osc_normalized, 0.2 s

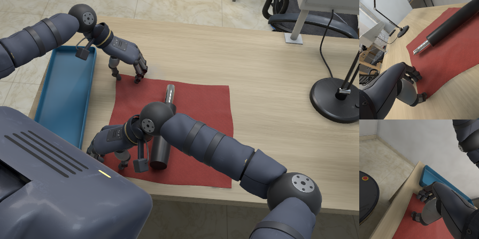R 346 177 16, -2 3 -100, -45 89 3, 37, tips 15 21 124, 21 73 125, 4 73 125, -12 73 122, -28 75 110. L 606 314 16, 2 -3 -100, -45 89 -3, 38, tips 15 -20 124, 21 -72 126, 4 -73 125, -13 -72 122, -27 -75 109. Camera 30 -152 821, 53 26 -81, 52 -85 7

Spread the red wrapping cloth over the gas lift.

[0.008, -0.011, 0.005, 0.000, 0.000, 0.000, 0.29, 0.000, -0.006, 0.006, 0.000, -0.002, 0.000, 0.000, -0.005, 0.006, 0.000, -0.004, 0.000, 0.000, -0.006, 0.000, 0.003, -0.017, 0.000, 0.000, 0.000, 0.000, 0.35, -0.006, -0.010, 0.000, 0.000, 0.008, 0.000, 0.000, 0.026, 0.000, 0.000, -0.002, 0.000, 0.000, -0.005, 0.000]
